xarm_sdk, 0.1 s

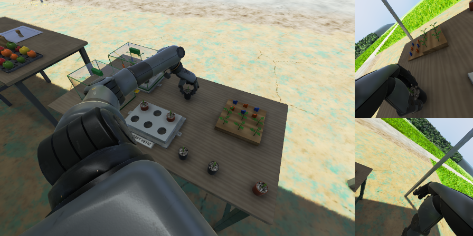R 515 -304 1318, 0 0 -100, 100 0 0, 96, tips 17 -13 122, 29 106 123, 6 107 125, -18 107 121. L 549 537 879, 0 0 -100, -79 61 0, 32, tips 17 -21 123, 26 -70 125, 6 -70 125, -13 -41 62. Base. Head 52 50. Camera 99 60 1445, 40 50 -77, 78 -62 0
right.set_servo_cartesian([514.9, -303.7, 1318.3, -179.9, 0.0, 90.0])
right.set_gripper_position(850)
right.move_thumb(16.8, -12.7, 121.9)
right.move_index(29.1, 106.0, 123.5)
right.move_middle(5.6, 107.0, 124.6)
right.move_ring(-18.0, 106.8, 121.1)
left.set_servo_cartesian([549.3, 537.2, 879.5, -180.0, -0.3, -127.6])
left.set_gripper_position(287)
left.move_thumb(16.6, -21.4, 123.4)
left.move_index(25.6, -70.1, 124.6)
left.move_middle(5.6, -70.4, 124.6)
left.move_ring(-13.2, -40.5, 61.8)
base.move(0.0, 0.0, 0.0)
head.move(51.5, 50.0)

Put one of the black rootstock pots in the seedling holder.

right.set_servo_cartesian([513.6, -303.7, 1318.8, -180.0, 0.0, 90.0])
left.set_servo_cartesian([511.1, 542.1, 898.3, -180.0, -0.3, -127.6])
left.set_gripper_position(156)
left.move_thumb(17.5, -31.2, 121.8)
left.move_index(25.6, -64.2, 123.6)
left.move_middle(5.6, -65.4, 123.4)
left.move_ring(-13.2, -40.4, 60.0)
